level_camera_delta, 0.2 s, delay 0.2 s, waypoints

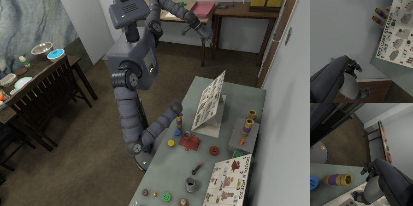R 15 973 767, 37 91 17, -42 0 91, 33, tips 15 14 124, 15 80 125, 6 44 74, -10 40 66, -21 39 59. L 265 722 1154, 32 91 27, -65 0 76, 32, tips 15 -15 124, 15 -79 126, 6 -43 74, -10 -41 66, -22 -39 59. Base. Camera 1963, -12 74 66, 99 15 0

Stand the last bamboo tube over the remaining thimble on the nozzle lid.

R493518502500500500499t500500500i500500500m499500500r500500500l499500500 L501500500500500500499t501500500i500500500m500500500r500500500l500500500
